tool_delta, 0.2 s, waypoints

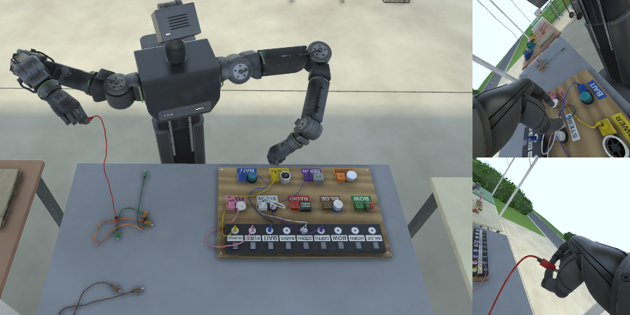R -402 874 775, 41 87 -27, 62 -49 -61, 2, tips 15 28 90, 15 48 92, 6 38 53, -8 35 47, -18 35 43. L 184 1245 935, -2 100 -4, 98 3 22, 15, tips 13 -20 104, 13 -58 105, 5 -37 63, -9 -34 55, -18 -33 50. Base. Camera 1436, 2 79 61, 100 -3 0

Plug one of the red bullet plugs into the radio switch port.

R510523455497501499498t501506497i502493497m500500500r500500500l500500500 L500500500t500501500i500500499m500500500r500500499l500500499
